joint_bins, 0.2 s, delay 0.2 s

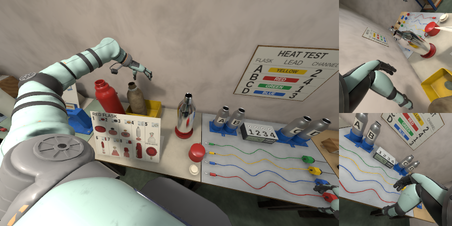R joints -2 97 -30 123 45 -42 82, 353 -428 223, 0 0 -100, 99 -12 0, 54, tips 13 6 104, 17 73 105, 3 73 105. L joints 48 82 -39 79 132 -71 -47, 528 442 390, 28 14 -95, -46 89 0, 78, tips 12 6 105, 18 -84 106, 4 -84 105. Torso joints 356. Base. Head 27 47. Camera 78 36 745, 59 31 -75, 45 -89 -1

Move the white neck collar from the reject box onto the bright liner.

128 128 128 128 128 128 128 171 128 128 128 128 128 128 128 128 128 116 125 135 112 126 140 108 246 128 128 128 128 128 128 128 128 128 128 128 128 128 128 128
